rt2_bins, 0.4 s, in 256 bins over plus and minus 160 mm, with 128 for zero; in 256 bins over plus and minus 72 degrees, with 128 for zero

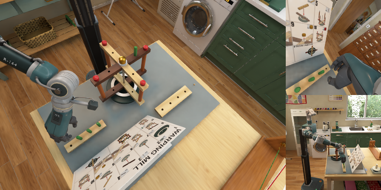R 647 -224 146, -1 -3 -100, 71 -71 1, 28, tips 15 26 124, 21 68 125, 4 69 126, -13 69 122, -28 71 110. Base. Camera 833 -50 726, -35 24 -91, 40 91 9

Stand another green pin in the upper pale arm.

0 140 127 98 129 127 128 179 128 128 128 128 128 128 128 128 128 128 128 128 128 128 128 128 128 128
